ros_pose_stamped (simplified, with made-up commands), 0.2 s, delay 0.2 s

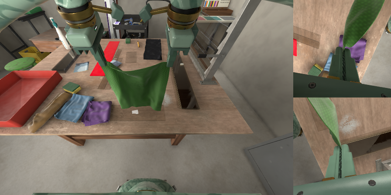R 497 -79 311, 20 0 -98, 98 0 20, 2. L 497 152 314, 22 0 -98, -98 0 -22, 2. Base. Head 0 50. Camera 182 0 497, 64 0 -77, 0 -100 0
right_pose: {position: {x: 0.4968, y: -0.0794, z: 0.3107}, orientation: {x: 0.704, y: 0.702, z: 0.072, w: 0.073}}
right_gripper: {position: 0.0018}
left_pose: {position: {x: 0.4966, y: 0.1520, z: 0.3135}, orientation: {x: -0.702, y: 0.703, z: -0.075, w: 0.079}}
left_gripper: {position: 0.0023}
base: {forward: 0.0000, left: 0.0000, turn_left: 0.000}
head: {pan: 0.002, tilt: 0.873}

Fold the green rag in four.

right_pose: {position: {x: 0.4971, y: -0.0865, z: 0.3106}, orientation: {x: 0.704, y: 0.703, z: 0.072, w: 0.073}}
right_gripper: {position: 0.0000}
left_pose: {position: {x: 0.4965, y: 0.1582, z: 0.3138}, orientation: {x: -0.702, y: 0.704, z: -0.075, w: 0.079}}
left_gripper: {position: 0.0000}
